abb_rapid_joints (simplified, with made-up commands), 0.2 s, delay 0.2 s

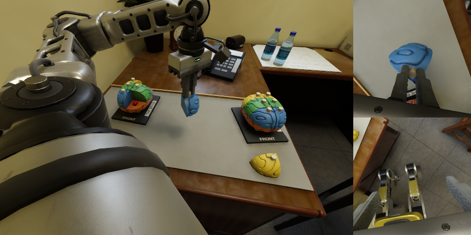R joints 136 48 -98 120 -50 98 -107, 299 -164 1103, 0 0 -100, 0 -100 0, 110. L joints 83 83 -69 121 -83 102 -48, 338 352 964, 0 -1 -100, -100 -5 0, 14. Torso joints 354. Base. Head 54 45. Camera 87 66 1230, 41 58 -71, 81 -58 0
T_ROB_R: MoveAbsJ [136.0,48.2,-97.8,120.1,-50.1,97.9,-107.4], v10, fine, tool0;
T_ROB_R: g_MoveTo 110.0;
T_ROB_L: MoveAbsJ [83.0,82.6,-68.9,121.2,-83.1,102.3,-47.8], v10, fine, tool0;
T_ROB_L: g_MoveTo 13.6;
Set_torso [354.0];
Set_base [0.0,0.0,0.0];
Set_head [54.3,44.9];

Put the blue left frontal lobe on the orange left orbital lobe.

T_ROB_R: MoveAbsJ [136.1,48.1,-97.8,120.1,-50.2,97.9,-107.3], v10, fine, tool0;
T_ROB_L: MoveAbsJ [79.3,102.7,-69.7,118.4,-83.4,97.5,-85.3], v500, fine, tool0;
T_ROB_L: g_MoveTo 0.0;
